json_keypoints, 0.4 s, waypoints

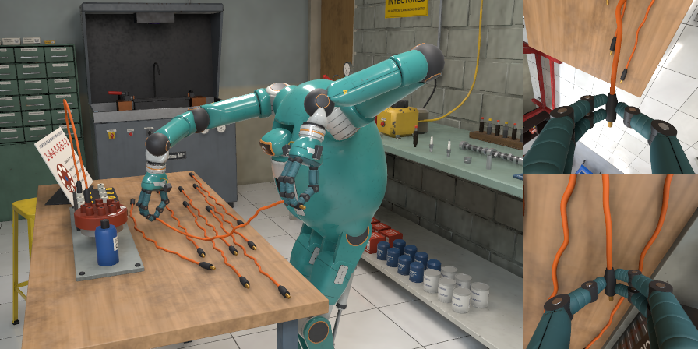R 566 -28 42, 11 -9 -99, 90 43 6, 9, tips 0 -14 144, 12 12 146, -12 12 146. L 321 546 223, 35 22 -91, -89 -21 -40, 10, tips 0 15 145, 12 -12 147, -12 -12 146. Base. Camera 815 1664 595, -33 -91 -25, -94 35 -1
{"right": {"points": [553.1, -16.5, 161.0, 553.1, -34.2, 41.4, 579.6, -21.5, 43.1], "thumb": [0.0, -14.3, 144.3], "index": [11.5, 12.5, 146.1], "middle": [-11.5, 12.1, 145.8]}, "left": {"points": [278.5, 520.0, 332.3, 307.6, 542.9, 217.2, 334.4, 549.3, 229.2], "thumb": [0.0, 14.9, 145.0], "index": [11.5, -12.1, 146.8], "middle": [-11.5, -12.2, 146.2]}, "base": [0.0, 0.0, 0.000]}

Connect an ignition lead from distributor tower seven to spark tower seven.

{"right": {"points": [552.3, -17.0, 191.1, 556.3, -32.5, 71.8, 574.3, -23.9, 72.9], "thumb": [0.0, 3.7, 135.3], "index": [11.5, -2.5, 139.1], "middle": [-11.5, -1.9, 139.8]}, "left": {"points": [278.3, 519.8, 332.3, 311.9, 543.6, 219.1, 329.7, 547.9, 227.1], "thumb": [0.0, -4.3, 135.9], "index": [11.5, 5.8, 138.8], "middle": [-11.5, 3.6, 139.3]}, "base": [-0.2, 0.0, 0.000]}
